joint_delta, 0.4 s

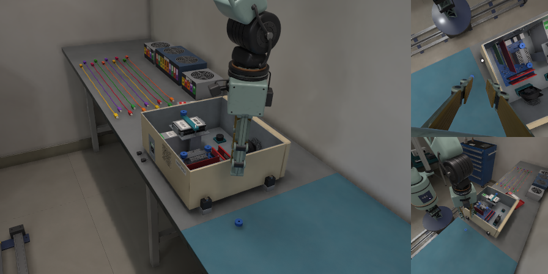R joints -3 34 111 1 35 34, 740 40 991, 0 1 -100, 54 84 1, 43. Torso joints 149. Base. Camera 282 -554 1512, 44 73 -52, 87 -49 5

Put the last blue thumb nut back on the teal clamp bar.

R529548520488433205501 B500500500
